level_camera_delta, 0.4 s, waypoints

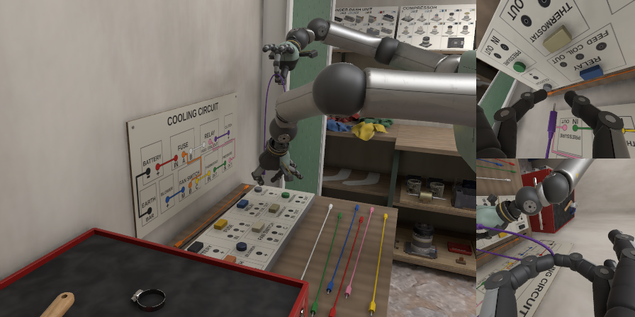R 114 89 1154, -37 42 -83, -17 -91 -38, 0, tips 0 -11 130, 23 78 145, 0 3 133, -23 78 145. L 96 418 1129, -11 83 54, -93 10 -35, 23, tips 0 22 145, 23 -102 129, 0 -19 147, -23 -102 129. Base. Camera 544, 0 29 96, 100 -1 0

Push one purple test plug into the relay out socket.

R500500500500500500501t500508495i500500500m500484489r500500500 L488468527499516500501t500500500i500500500m500500500r500500500 B500500500
